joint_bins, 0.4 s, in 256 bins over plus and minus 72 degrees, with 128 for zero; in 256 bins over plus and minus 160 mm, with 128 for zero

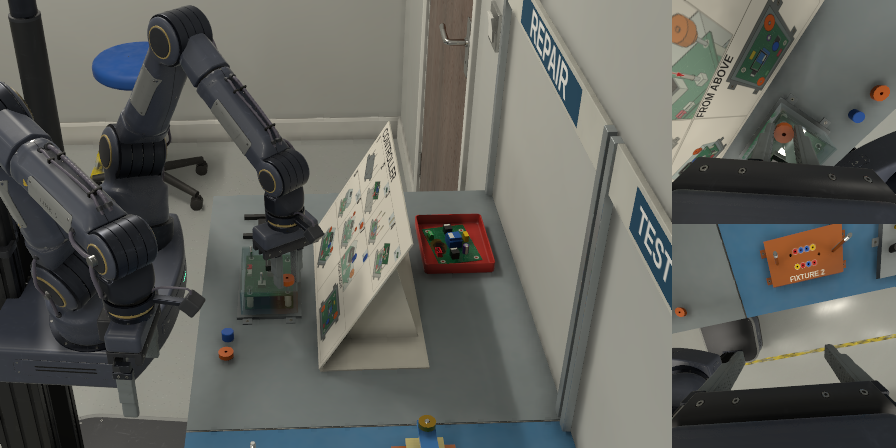R joints 30 -8 -13 96 -17 78 -41, 251 -497 1066, 0 0 -100, 0 -100 0, 110. L joints -53 45 -19 93 -3 56 -13, 402 -65 927, 0 0 -100, -80 -60 0, 26. Torso joints 481. Base. Camera 596 -1494 2002, -6 83 -55, 100 7 0

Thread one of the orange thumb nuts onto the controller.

128 128 128 128 128 128 128 255 143 126 150 129 111 129 52 33 128 128 128 128
